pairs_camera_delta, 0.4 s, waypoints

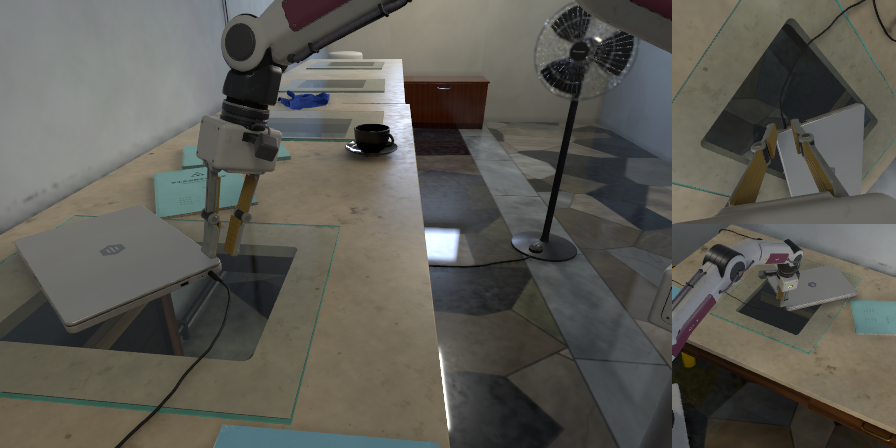R -169 28 649, -24 93 28, -69 4 -72, 26. Camera 379, -2 -90 -44

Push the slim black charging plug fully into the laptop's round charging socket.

position x=+26 y=-46 z=-36 rotation rx=+0.2 ry=-0.3 rz=+0.6 grip=+34
